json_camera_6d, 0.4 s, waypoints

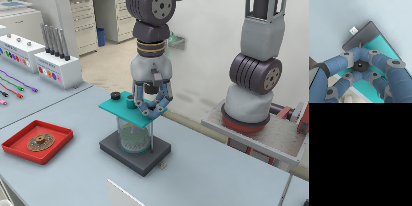R -8 16 596, 0 84 54, -98 11 -17, 0, tips 19 -5 145, 18 1 144, -18 4 145, -18 -2 144. Base. Camera 511, 0 -85 -53
{"arm": {"position": [-0.008, 0.016, 0.596], "rotation": [0.205, 0.527, -0.825, -0.979, 0.111, -0.172], "gripper": 0.000, "thumb": [0.019, -0.005, 0.145], "index": [0.018, 0.001, 0.144], "middle": [-0.018, 0.004, 0.145], "ring": [-0.018, -0.002, 0.144]}, "base": [0.000, 0.000, 0.000]}

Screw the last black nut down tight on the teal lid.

{"arm": {"position": [-0.007, 0.015, 0.595], "rotation": [-0.653, 0.407, -0.638, -0.757, -0.353, 0.550], "gripper": 0.000, "thumb": [0.018, 0.013, 0.134], "index": [0.018, -0.024, 0.128], "middle": [-0.018, -0.024, 0.127], "ring": [-0.018, 0.023, 0.127]}, "base": [0.000, 0.000, 0.000]}
